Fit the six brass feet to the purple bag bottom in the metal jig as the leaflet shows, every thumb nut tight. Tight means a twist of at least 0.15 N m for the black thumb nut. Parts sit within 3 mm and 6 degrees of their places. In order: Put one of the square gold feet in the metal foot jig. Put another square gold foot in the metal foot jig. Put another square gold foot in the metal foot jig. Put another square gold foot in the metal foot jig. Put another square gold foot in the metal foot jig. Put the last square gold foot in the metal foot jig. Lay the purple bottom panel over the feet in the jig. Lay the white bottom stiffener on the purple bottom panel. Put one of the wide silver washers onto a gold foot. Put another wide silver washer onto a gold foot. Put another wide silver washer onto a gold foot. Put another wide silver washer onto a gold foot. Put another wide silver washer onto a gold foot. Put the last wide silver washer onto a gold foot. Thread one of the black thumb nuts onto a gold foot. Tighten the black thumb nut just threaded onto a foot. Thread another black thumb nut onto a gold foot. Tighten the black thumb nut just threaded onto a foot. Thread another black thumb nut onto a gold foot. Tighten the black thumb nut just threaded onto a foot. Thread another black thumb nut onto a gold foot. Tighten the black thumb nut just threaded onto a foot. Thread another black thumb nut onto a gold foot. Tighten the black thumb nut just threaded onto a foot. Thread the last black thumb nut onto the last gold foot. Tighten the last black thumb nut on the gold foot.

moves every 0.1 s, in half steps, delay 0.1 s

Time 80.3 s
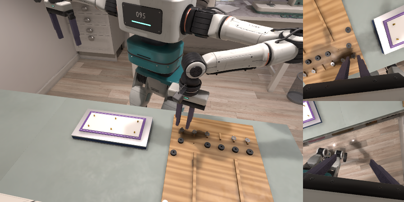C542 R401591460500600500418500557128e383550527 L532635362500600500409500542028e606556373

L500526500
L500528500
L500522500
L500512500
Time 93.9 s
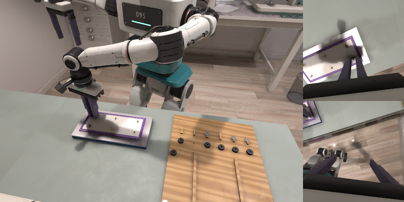C542 R401591460500600500418500557128e383550527 L441637378500600500409500542016e513552365

hold
L500500500500500500512
hold
hold
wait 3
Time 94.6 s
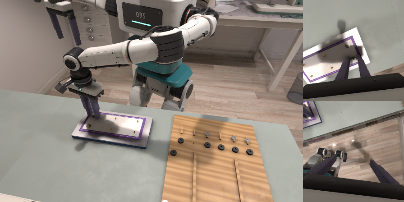C542 R401591460500600500418500557128e383550527 L441637378500600500409500542028e513552365

L500492500
L500476498
L512464483
L533462462
L552470442
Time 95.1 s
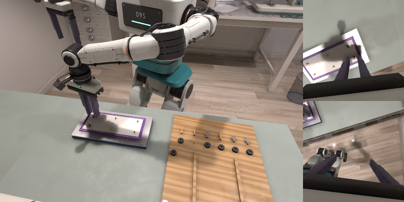C542 R401591460500600500418500557128e383550527 L442633377500600500409500542028e514550365

L564484428
L569496422
L569500420
L569500420
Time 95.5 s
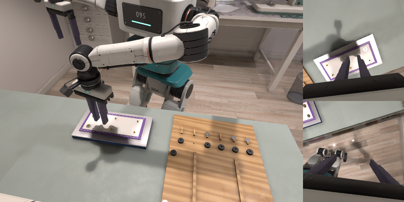C542 R401591460500600500418500557128e383551527 L457628359500600500409500542028e533548357

L569500420
L569500420
L569500420
L569500422e551496497
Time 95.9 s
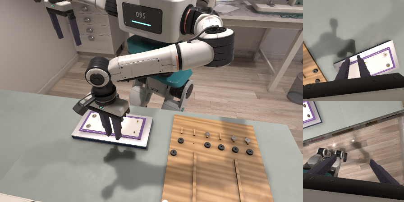C542 R401591460500600500418500557128e383551527 L470628344500600500409500542028e544549354

L569500422e547498498
L569498420
L569500420
L569500420
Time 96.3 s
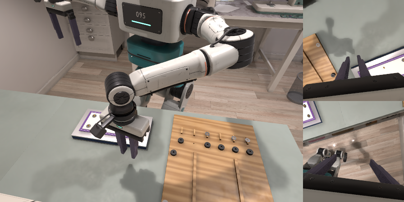C542 R401591460500600500418500557128e383550527 L488628324500600500409500542028e557550354

L569500422
L569502422
L567504420
L560512429
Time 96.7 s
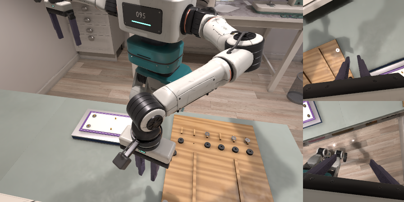C542 R401591460500600500418500557128e383550527 L501628308500600500409500542028e560552354

L548524446
L531530464
L512530483
L503522496
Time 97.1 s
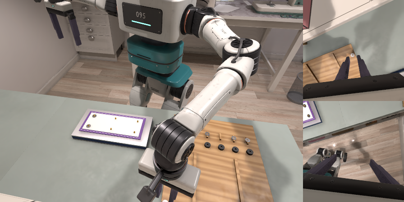C542 R401591460500600500418500557128e383550527 L512633296500600501409499542028e559556353

L500510500
hold
hold
L500508500
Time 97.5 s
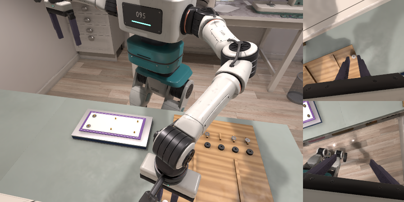C542 R401591460500600500418500557128e383550527 L512636295500600500409500542028e559557353

L500520502
L498526502
L498526500
L500522500
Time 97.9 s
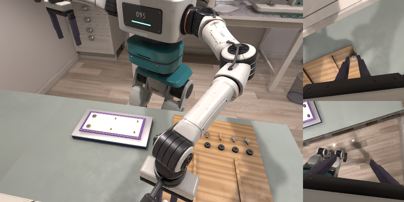C542 R401591460500600500418500557128e383550527 L512640295500600500409500542028e558559353

L500514500
hold
hold
L500500500500500500484
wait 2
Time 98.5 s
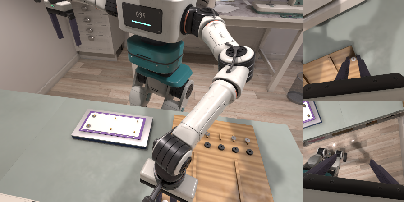C542 R401591460500600500418500557128e383550527 L512643295500600500409500542028e558560353

hold
hold
hold
L500498500500500500495
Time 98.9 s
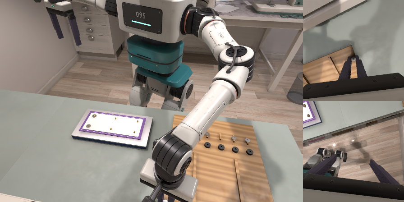C542 R401591460500600500418500557128e383550527 L512643295500600500409500542016e558560353

L500484500
L500466502
L488444515
L473434535e514456504
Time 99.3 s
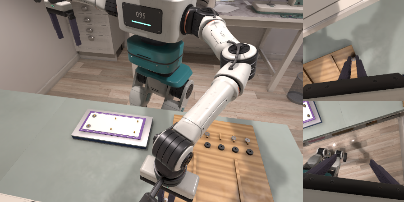C542 R401591460500600500418500557128e383550527 L512637296500600500409500542016e559559353

L456450557e510460503
L442476575e506482503
L435492582e496488501
L434498584
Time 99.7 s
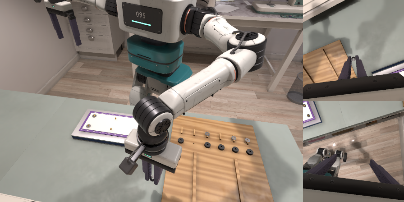C542 R401591460500600500418500557128e383550527 L501628310500600499409501542016e561552354

L434500584
L432500584
L432500584
L434500584
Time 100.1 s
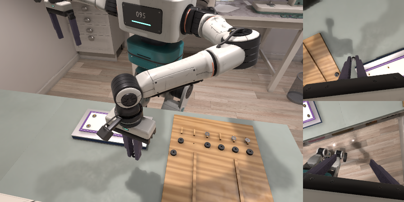C542 R401591460500600500418500557128e383550527 L484628331500600499409501542016e555549354

L434500584
L434500584
L434504584
L439506579e444494509
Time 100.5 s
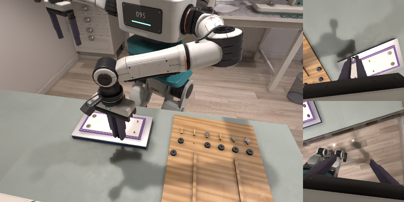C542 R401591460500600500418500557128e383550527 L470628350500600500409501542016e543548354

L451514562e450496510
L466520544
L481524524
L493522507
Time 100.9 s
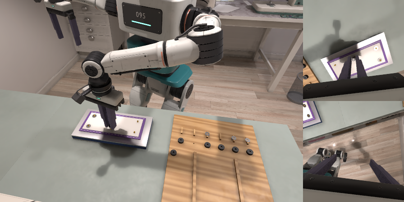C542 R401591460500600500418500557128e383550527 L462632360500600500409500542016e535549356

L500514502
L500506500
hold
hold
L500502498
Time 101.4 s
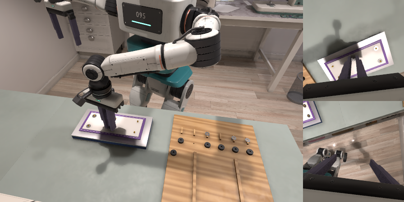C542 R401591460500600500418500557128e383550527 L462634360500600500409500542016e535550356

L500506498
L500510498
L498510500
L500508500
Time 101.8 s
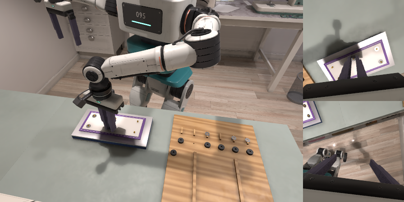C542 R401591460500600500418500557128e383550527 L462636360500600500409500542016e534551356

L500508498
hold
L500502500
hold
hold
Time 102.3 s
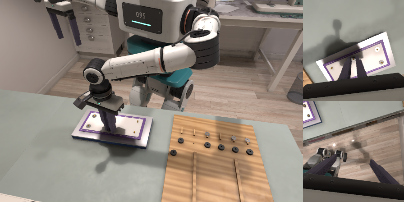C542 R401591460500600500418500557128e383550527 L461637360500600500409500542016e534551356

L500500500500500500512
hold
hold
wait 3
L500492500
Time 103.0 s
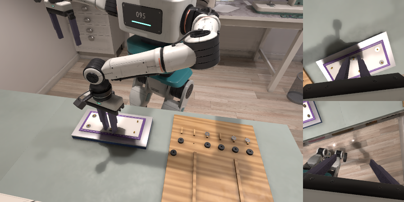C542 R401591460500600500418500557128e383550527 L461637360500600500409500542028e534551356

L502478500
L518466500
L547460498
L573468498
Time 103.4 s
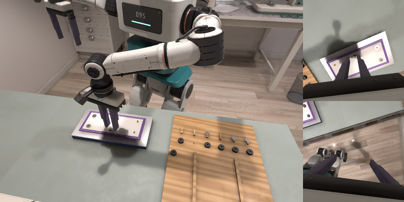C542 R401591460500600500418500557128e383550527 L466631360500600500409500542028e540548355

L591482498
L599494499
L601500499
L603502497
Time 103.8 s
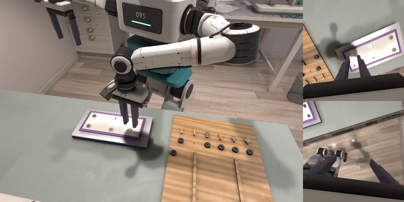C542 R401591460500600500418500557128e383551527 L488628359499600499409500542028e562547354

L603500497e598500519
L601500497
L601500499
L601502497
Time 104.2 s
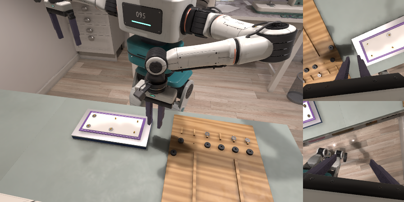C542 R401591460500600500418500557128e383550527 L508628359499600500409499542028e579547358

L601500497
L601500499
L601500497
L601500497
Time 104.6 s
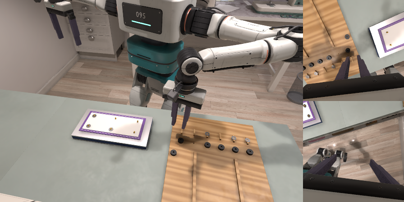C542 R401591460500600500418500557128e383550527 L530628358499600500409499542028e602553370

L601502497
L593508498
L577514498
L553520499
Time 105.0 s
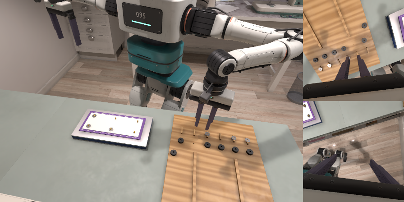C542 R401591460500600500418500557128e383550527 L551629358499600500409499542028e619562388

L527524497
L508520499
L502510500
hold
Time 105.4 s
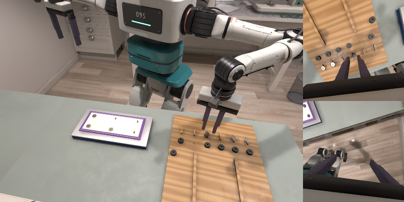C542 R401591460500600500418500557128e383550527 L557634357500600500409500542028e623564394

hold
hold
L500510500
L500520500
L500526500
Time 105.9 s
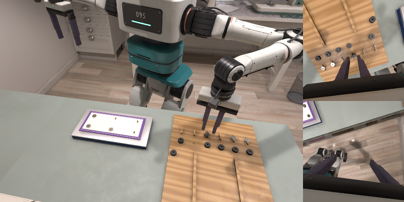C542 R401591460500600500418500557128e383550527 L557635358500600500409500542028e622564394

L500526500e498506500
L500520500
L500512498
hold
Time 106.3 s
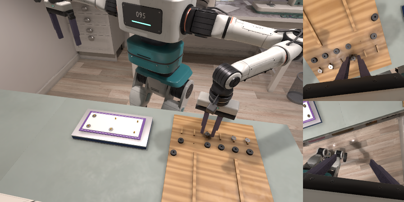C542 R401590460500600500418500557128e383550527 L557640357500600500409500542028e622565393

hold
L500500500500500500484
hold
hold
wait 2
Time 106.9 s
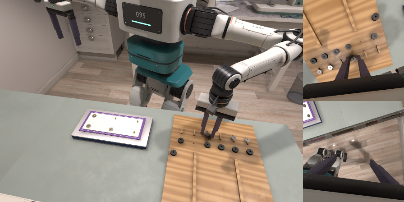C542 R401591460500600500418500557128e383550527 L557641357500600500409500542017e622565393

hold
L500498500
L500484500500500500495
L496466501
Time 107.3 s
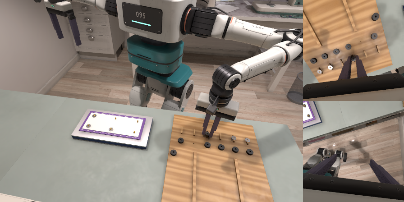C542 R401591460500600500418500557128e383550527 L557639357500600500409500542016e622565394

L475452505
L451446508
L424460512
L405482516
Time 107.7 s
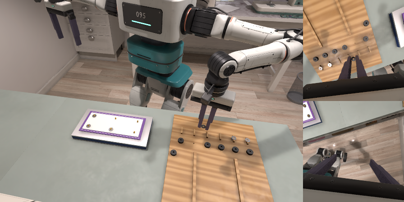C542 R401591460500600500418500557128e383550527 L546629359500600499409501542016e617561385

L397494519
L397498519e417456423
L397500519
L395500516
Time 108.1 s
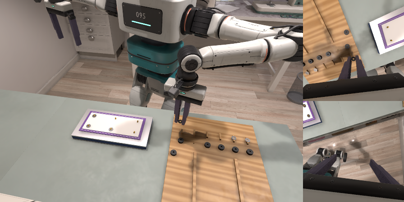C542 R401591460500600500418500557128e383551527 L527628363501600500409501542016e603553370

L395502518
L395500516
L397500517
L397500517
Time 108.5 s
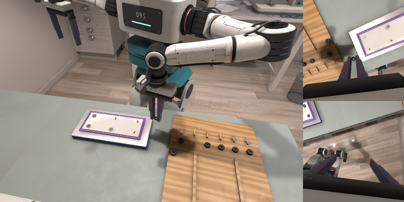C542 R401591460500600500418500557128e383551527 L500628368501600500409501542016e572546356

L395500516e393488484
L395500516e390488494
L397502517
L403506517
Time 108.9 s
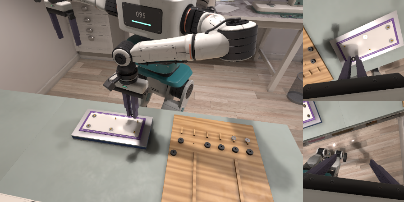C542 R401591460500600500418500557128e383550527 L477628372501600500409501542016e548545355

L422514512
L444522509
L469524502
L490522499
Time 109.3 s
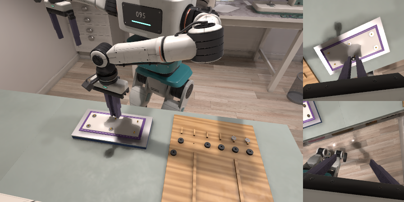C542 R401591460500600500418500557128e383550527 L464633374501600500409501542016e534548356

L500514498
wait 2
L500500500
hold
L500504500
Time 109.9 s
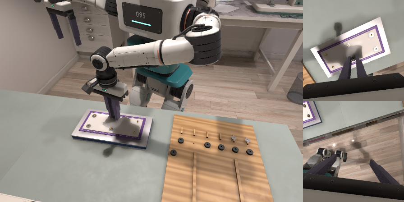C542 R401591460500600500418500557128e383550527 L464634374500600500409500542016e534548356

L500506500
L500508500
L500508500
L500508500
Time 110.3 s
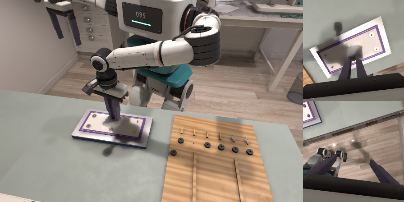C542 R401591460500600500418500557128e383550527 L464636374500600500409500542016e534549356

L500508500
hold
L500502500
hold
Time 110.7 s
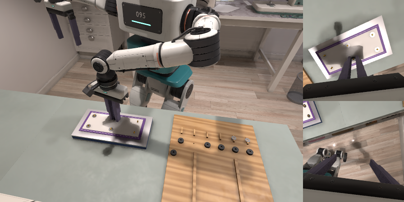C542 R401591460500600500418500557128e383550527 L464637374500600500409500542016e534550356

hold
L500500500500500500512
hold
hold
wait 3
